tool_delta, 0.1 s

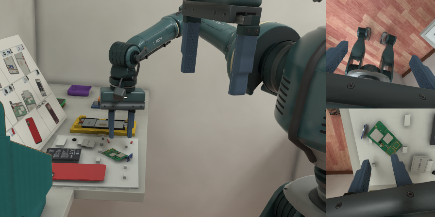R -85 359 857, -1 100 0, -97 -1 -24, 37. L 73 99 468, 0 100 0, -44 0 90, 110. Camera 421, 2 31 95, 100 -8 0

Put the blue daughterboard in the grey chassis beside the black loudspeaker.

R522490501500500454500 L500500500
